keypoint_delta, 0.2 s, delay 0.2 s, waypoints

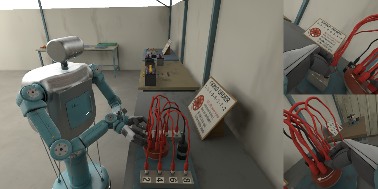R 17 580 724, 91 39 11, 13 -4 -99, 11, tips 18 37 123, 20 64 125, 4 63 124. L 21 616 869, 60 20 -77, -79 8 -60, 11, tips 20 -34 124, 21 -61 126, 4 -59 124. Base. Camera 699, -1 41 91, 100 2 0

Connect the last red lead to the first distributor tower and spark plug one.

R500501500502499489499500511t500506498i500496499m500498499 L501500501509499506490501493t500493498i500504499m500501500 B500501500
